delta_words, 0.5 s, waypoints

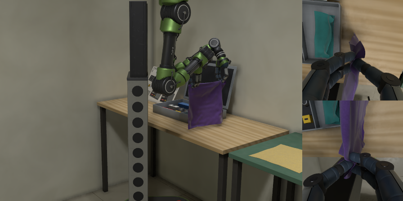R 256 424 2242, -7 97 23, 58 23 -78, 0, tips 0 -9 144, 12 3 146, -12 2 145. L 453 419 2387, 0 100 0, 60 0 -80, 0, tips 0 8 145, 12 -4 147, -12 -4 146. Base. Camera 712, 0 23 97, 100 0 0

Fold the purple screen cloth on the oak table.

R right 44 down 45 near 59 tipnear 8 cw 1 tipright 12 open 1t500524486i500479488m500482491 L right 43 down 39 near 58 tipaway 0t500474484i500523488m500521489 B500500500
